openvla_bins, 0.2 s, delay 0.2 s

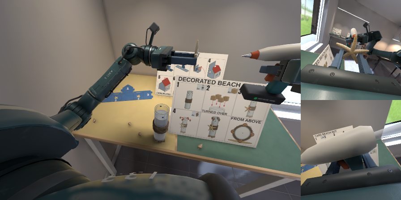R 361 -84 342, 17 -29 94, 98 12 -14, 55. L 133 -130 379, 95 17 -27, -32 55 -77, 40. Base. Camera 566, 0 -73 -69

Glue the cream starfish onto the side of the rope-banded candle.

128 128 128 128 128 128 121 99 143 148 125 122 114 79 128 128 128
